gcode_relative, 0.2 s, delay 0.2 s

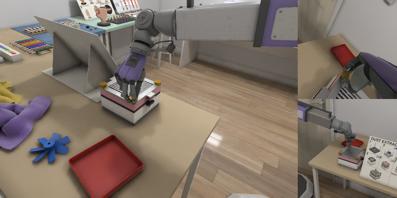R 668 124 877, 1 0 -100, -7 100 0, 15, tips 13 33 122, 24 63 122, 5 63 123, -8 29 64, -17 31 57. Base. Camera 391 517 1216, 40 -71 -58, -85 -52 5

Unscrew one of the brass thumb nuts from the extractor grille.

G91 G1 X0.6 Y0.2 Z0.0 A0.2 B0.1 C21.8 S0.2
